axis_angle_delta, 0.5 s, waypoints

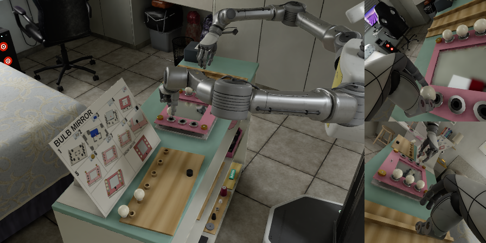R 696 -251 947, 6 16 -98, 30 94 17, 36, tips 14 25 134, 26 77 136, 6 76 135, -11 44 71. L 725 126 919, 0 0 -100, -65 76 0, 17, tips 15 -26 134, 16 -70 135, 7 -49 67, -11 -46 60. Base. Camera 242 1255 1740, 29 -76 -59, -93 -36 -1

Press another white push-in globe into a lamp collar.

right position: 0.0 0.0 0.0; rotation: -1.00 -0.06 0.00 0.1; gripper: 3.7; thumb: 0.0 -0.1 0.0; middle: 0.0 0.1 0.1; ring: 0.0 0.0 0.0
left position: 0.0 0.1 -1.6; gripper: 0.2; thumb: 0.2 -2.5 -0.8; index: 0.4 2.5 -1.0; middle: 0.0 0.1 0.1; ring: 0.0 0.1 0.1
base: 0.0 0.0 0.0
